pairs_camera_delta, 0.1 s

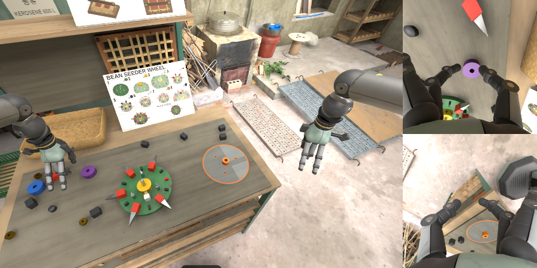R 417 66 725, 0 67 74, -29 71 -64, 33, tips 0 -26 145, 23 102 129, 0 25 146, -23 101 131. L -536 131 733, 0 67 74, -8 -74 67, 34, tips 0 26 144, 23 -103 129, 0 -25 146, -23 -103 129. Base. Head 0 48. Camera 728, 0 -67 -75

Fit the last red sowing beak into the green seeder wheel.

R: position x=+0 y=+0 z=+0 rotation rx=+0.0 ry=-0.1 rz=+0.0 grip=+1 thumb thumb_x=+0 thumb_y=+0 thumb_z=+0 index index_x=+0 index_y=+0 index_z=+0 middle middle_x=+0 middle_y=+0 middle_z=+0 ring ring_x=+0 ring_y=+3 ring_z=-3 | L: position x=-54 y=+6 z=-1 rotation rx=+0.4 ry=-12.0 rz=-12.7 grip=+1 thumb thumb_x=+0 thumb_y=+0 thumb_z=+0 index index_x=+0 index_y=+1 index_z=+0 middle middle_x=+0 middle_y=+0 middle_z=+0 ring ring_x=+0 ring_y=+0 ring_z=+0 | base forward=+0 left=+0 turn_left=+0.0
